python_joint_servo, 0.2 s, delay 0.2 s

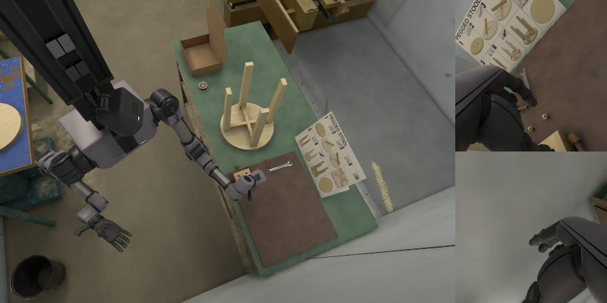R joints -50 15 135 0 26 -172, 310 -285 1244, 53 17 83, 81 18 -56, 96, tips 15 -12 123, 26 105 124, 5 106 125, -16 106 122, -40 102 103. L joints 19 5 76 -37 -91 62, 496 427 970, -20 12 -97, -34 -94 -5, 36, tips 15 -12 124, 24 -81 126, 5 -44 74, -11 -40 66, -27 -37 60. Torso joints 609. Base. Camera 663 -52 2409, -26 31 -92, 67 74 5
right.servo_j([-0.870, 0.263, 2.348, -0.001, 0.445, -3.006])
right.gripper.move(0.096)
right.move_thumb(0.015, -0.012, 0.123)
right.move_index(0.026, 0.105, 0.124)
right.move_middle(0.005, 0.106, 0.125)
right.move_ring(-0.016, 0.106, 0.122)
right.move_little(-0.040, 0.102, 0.103)
left.servo_j([0.334, 0.090, 1.333, -0.638, -1.589, 1.085])
left.gripper.move(0.036)
left.move_thumb(0.015, -0.012, 0.124)
left.move_index(0.024, -0.081, 0.126)
left.move_middle(0.005, -0.044, 0.074)
left.move_ring(-0.011, -0.040, 0.066)
left.move_little(-0.027, -0.037, 0.060)
torso.move(0.609)
base.move(0.000, 0.000, 0.000)

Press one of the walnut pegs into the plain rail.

right.servo_j([-0.870, 0.264, 2.348, -0.002, 0.445, -3.004])
left.servo_j([0.323, 0.034, 1.196, -0.693, -1.540, 1.302])
left.move_thumb(0.015, -0.011, 0.124)
left.move_middle(0.005, -0.044, 0.075)
left.move_ring(-0.011, -0.040, 0.067)
left.move_little(-0.027, -0.037, 0.059)
